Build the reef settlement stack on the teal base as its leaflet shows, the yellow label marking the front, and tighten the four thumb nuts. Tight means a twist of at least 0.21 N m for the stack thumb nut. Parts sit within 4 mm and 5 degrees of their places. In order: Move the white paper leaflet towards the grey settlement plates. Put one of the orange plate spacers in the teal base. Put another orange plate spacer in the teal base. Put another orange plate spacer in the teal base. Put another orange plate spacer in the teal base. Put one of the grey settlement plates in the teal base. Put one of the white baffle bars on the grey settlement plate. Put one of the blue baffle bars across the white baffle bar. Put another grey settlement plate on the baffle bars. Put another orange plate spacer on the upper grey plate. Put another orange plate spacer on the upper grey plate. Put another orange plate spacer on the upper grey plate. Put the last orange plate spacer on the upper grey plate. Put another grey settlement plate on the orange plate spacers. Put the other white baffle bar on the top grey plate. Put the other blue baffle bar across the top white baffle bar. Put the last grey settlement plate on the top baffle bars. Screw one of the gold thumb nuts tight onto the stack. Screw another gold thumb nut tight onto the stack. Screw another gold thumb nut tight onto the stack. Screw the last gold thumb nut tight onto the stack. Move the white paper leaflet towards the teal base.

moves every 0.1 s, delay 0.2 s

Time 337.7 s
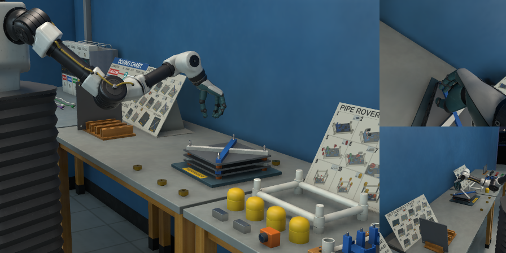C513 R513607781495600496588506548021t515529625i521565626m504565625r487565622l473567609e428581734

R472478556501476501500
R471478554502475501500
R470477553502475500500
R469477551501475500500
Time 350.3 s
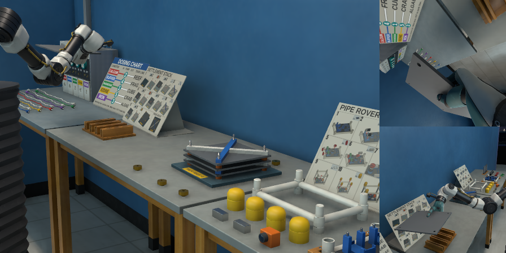C513 R360564926436477574485597517001t515539625i521556626m504555624r487553621l473550609e355576817

B501500498
R498497499501500501500 B502498491
B505496480
B508493469
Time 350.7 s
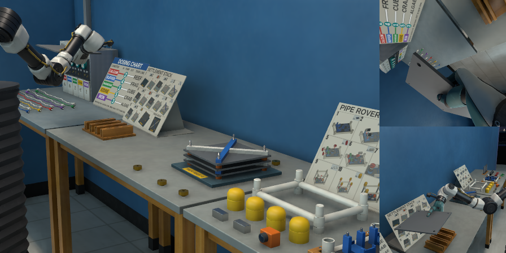C513 R361564925437476574485597518001t515539625i521556626m504555624r487553621l473550609e356576817

B510491459
B512489449
B514488441
R498497499 B516486434
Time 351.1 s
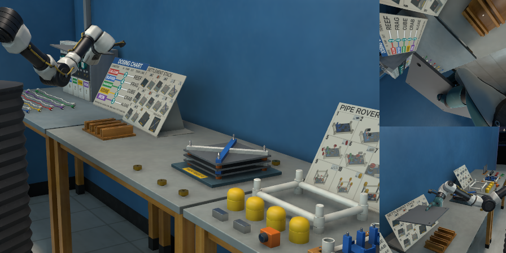C513 R384565918446476581487597520001t515539625i521556626m504555624r487553621l473550609e366576811

B517484429
B518483424
B519483421
B519483419
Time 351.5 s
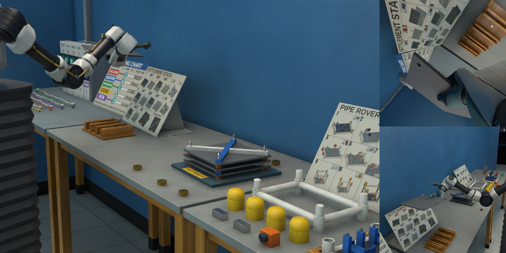C513 R422564899464476590491597522001t515539625i521556626m504555624r487553621l473550609e382576798

B519482420
B519483421
B518484424
B517484428
